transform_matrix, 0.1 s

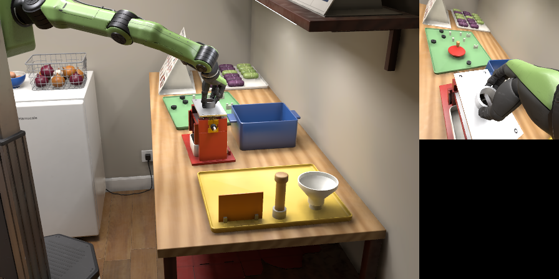R 234 -734 203, 3 22 -97, 99 -15 0, 40, tips 16 20 124, 23 74 126, 6 75 124, -10 43 56. Base. Camera -1214 -1404 763, 83 38 -40, 42 -91 -1
matrix: 0.146 0.989 0.030 0.234 0.964 -0.149 0.222 -0.734 0.224 -0.003 -0.975 0.203; gripper: 0.040; thumb: 0.016 0.020 0.124; index: 0.023 0.074 0.126; middle: 0.006 0.075 0.124; ring: -0.010 0.043 0.056
base: 0.000 0.000 0.000

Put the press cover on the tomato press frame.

matrix: 0.146 0.989 0.030 0.234 0.966 -0.149 0.210 -0.734 0.212 -0.002 -0.977 0.201; gripper: 0.025; thumb: 0.019 0.048 0.116; index: 0.021 0.053 0.121; middle: 0.006 0.067 0.122; ring: -0.010 0.043 0.055
base: 0.000 0.000 -0.001
